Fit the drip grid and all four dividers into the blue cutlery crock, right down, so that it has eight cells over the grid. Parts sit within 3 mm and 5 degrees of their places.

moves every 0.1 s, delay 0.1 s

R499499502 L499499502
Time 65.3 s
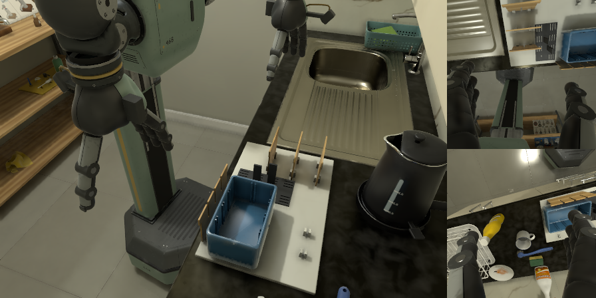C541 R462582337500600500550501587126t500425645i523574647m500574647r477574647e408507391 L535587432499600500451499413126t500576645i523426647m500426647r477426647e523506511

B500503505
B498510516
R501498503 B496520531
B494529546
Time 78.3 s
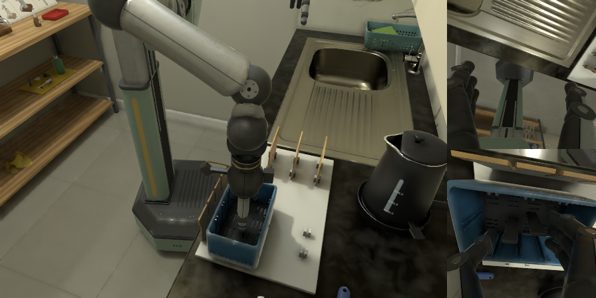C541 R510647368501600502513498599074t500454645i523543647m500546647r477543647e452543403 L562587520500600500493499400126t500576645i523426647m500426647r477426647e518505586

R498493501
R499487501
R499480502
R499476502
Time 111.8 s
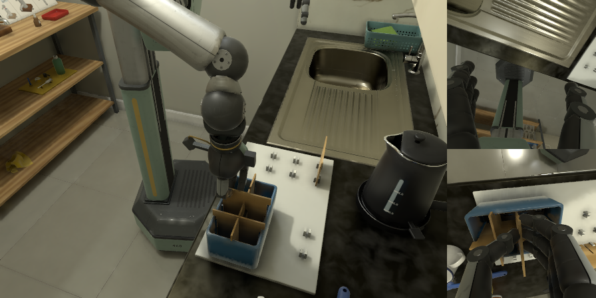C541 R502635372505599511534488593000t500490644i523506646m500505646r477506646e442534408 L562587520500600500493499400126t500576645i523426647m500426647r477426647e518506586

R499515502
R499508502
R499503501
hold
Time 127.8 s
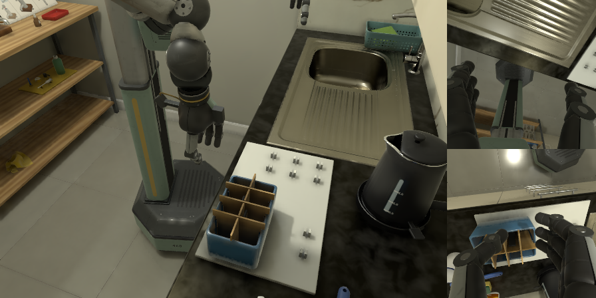C541 R487619389505599511535487593040t500470645i523528646m500528647r477528646e423524421 L562587520500600500493500400126t500576645i523426647m500426647r477426647e518506586

hold
hold
hold
hold
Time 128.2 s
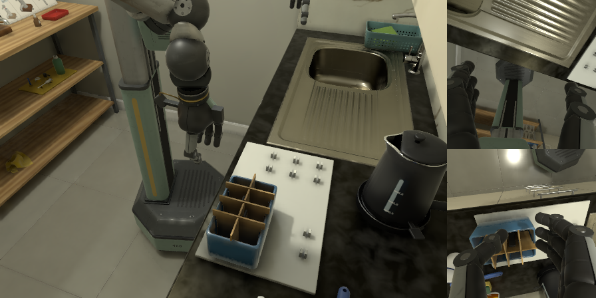C541 R487619389505599511535487593040t500470645i523528646m500528647r477528646e423524421 L562587520500600499493499400126t500576645i523426647m500426647r477426647e518506586

hold
hold
hold
hold
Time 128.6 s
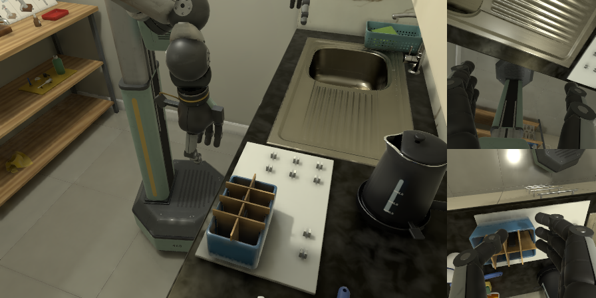C541 R487619389505599511535487593040t500470645i523528646m500528647r477528646e423524421 L562587520500600500493499400126t500576645i523426647m500426647r477426647e518506586

done
